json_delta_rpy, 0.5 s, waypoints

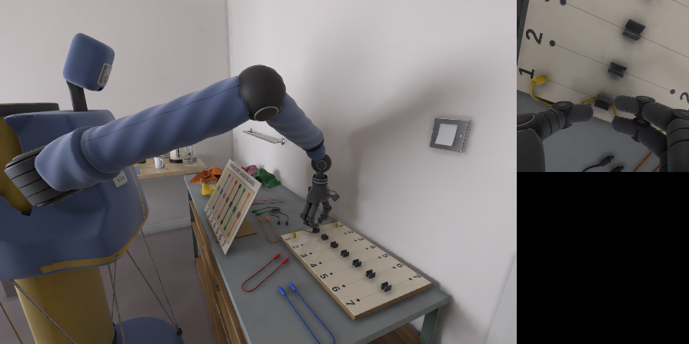R 878 -25 60, 0 0 -100, -84 -54 0, 24, tips 0 -24 159, 15 23 160, -15 23 160. Base. Camera 519 -889 566, 13 95 -29, 99 -14 -1

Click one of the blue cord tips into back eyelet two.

{"arm": {"position": {"x": 1.2, "y": -1.4, "z": -33.2}, "rotation": {"roll": 0.0, "pitch": -0.2, "yaw": 0.0}, "thumb": {"thumb_x": 0.0, "thumb_y": 0.2, "thumb_z": -0.3}, "index": {"index_x": 0.0, "index_y": -0.4, "index_z": 0.1}, "middle": {"middle_x": 0.0, "middle_y": 0.7, "middle_z": 0.1}}}
